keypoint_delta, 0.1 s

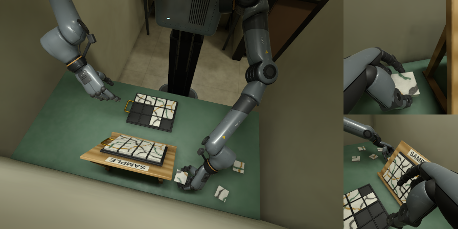R -204 547 349, 37 91 19, 36 4 -93, 42, tips 17 6 124, 27 86 125, 6 44 75, -13 40 66. L 88 774 51, -58 79 18, 19 -8 98, 29, tips 16 -16 123, 26 -78 125, 6 -45 63, -14 -43 56. Base. Camera 825, 5 91 42, 100 -5 0

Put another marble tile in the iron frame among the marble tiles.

R500500500502501497499500506t500500500i500500500m500500500r500500500 L502493502511499513504497546t503485498i499516497m500500500r500500500 B500500500
